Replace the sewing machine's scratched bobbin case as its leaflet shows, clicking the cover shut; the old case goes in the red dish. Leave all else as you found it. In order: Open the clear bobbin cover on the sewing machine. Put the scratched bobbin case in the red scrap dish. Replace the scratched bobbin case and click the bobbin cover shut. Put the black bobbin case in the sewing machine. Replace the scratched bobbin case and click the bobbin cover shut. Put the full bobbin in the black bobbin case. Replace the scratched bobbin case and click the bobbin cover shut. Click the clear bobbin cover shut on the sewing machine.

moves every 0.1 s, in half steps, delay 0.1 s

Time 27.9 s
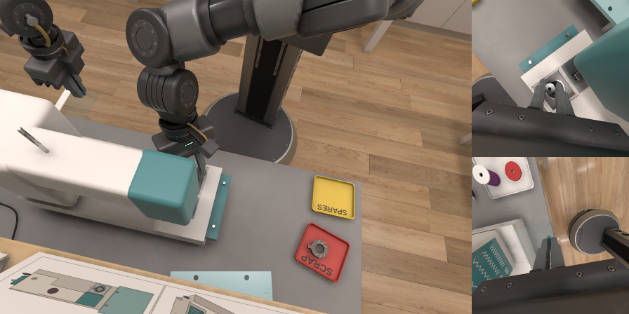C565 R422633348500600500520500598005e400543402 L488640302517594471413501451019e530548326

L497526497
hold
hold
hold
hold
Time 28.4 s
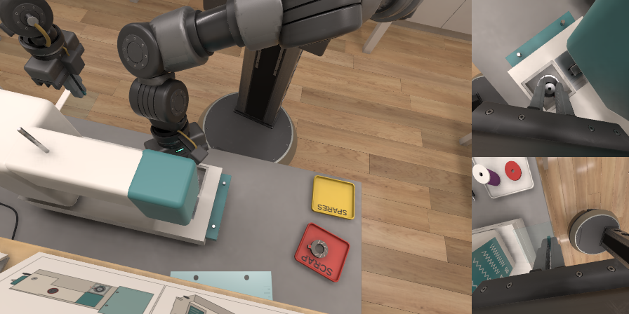C565 R422632348500600500520500598005e400543402 L487644302517594470413500451019e529551326

L501502499
L501504499
L501506501
L501506501
L500506500
hold
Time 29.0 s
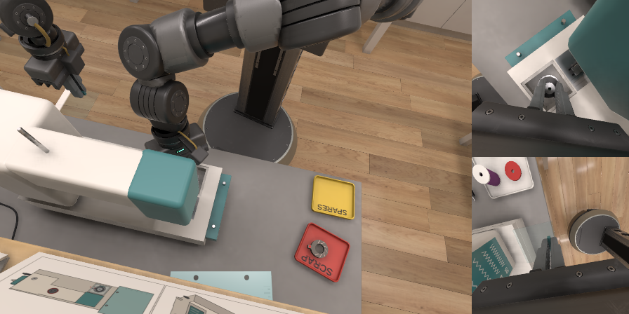C565 R422632348500600500520500598005e400543402 L487646302517594470413500451019e529552326

hold
hold
L501502501
L501506501500500500510
L500506500500500500507
hold
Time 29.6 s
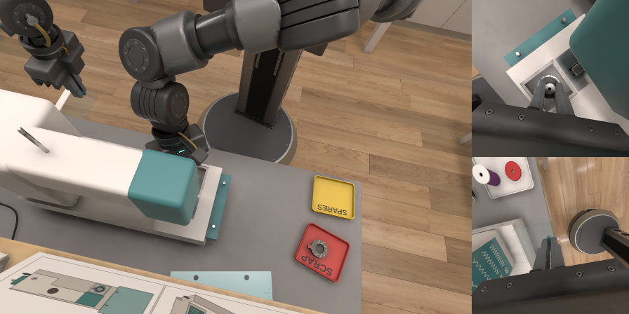C565 R422632348500600500520500598005e400543402 L487647301517594470413500451029e529552326

hold
hold
L501500501
hold
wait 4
R523502486 L501474499
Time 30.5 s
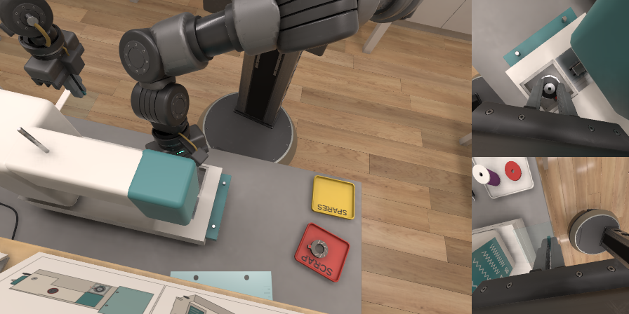C565 R422632348500600500520500598005e400543402 L487647302517594470413500451026e529552326

R548504470501500501500 L508452500
R577506456 L540450498
R595506445501500501500 L578466494
R604508438501500501500 L606482490
R606508436501500501500e580500413 L616492491
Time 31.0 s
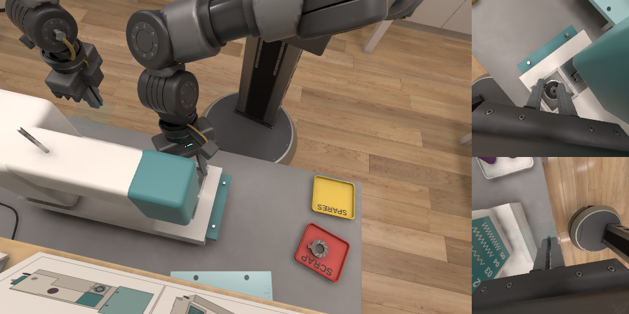C565 R437634339499600501520499598005e411543386 L497638301517594470413500451026e541543320

R604510438501500501500 L618496491
R603508439501500501500 L617496492e598474459
R606508439 L620496492e599474465
R604508438501500501500 L620498492e600478469
R604510438 L617496492
